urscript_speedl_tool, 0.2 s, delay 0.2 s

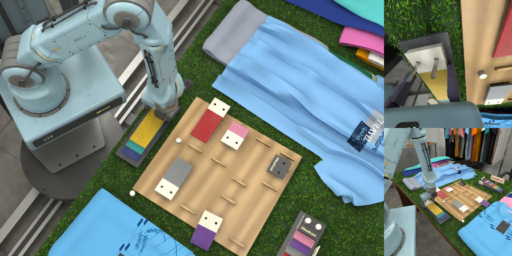R -42 1384 627, 1 100 -1, 86 -1 -52, 67. Base. Camera 2179, 2 92 39, 100 -2 0

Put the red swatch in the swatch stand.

speedl(in_tool([0.002, 0.022, -0.112, 0.00, 0.00, 0.00]), a=5)
rq_move(0)
set_base([0.000, 0.000, 0.00])
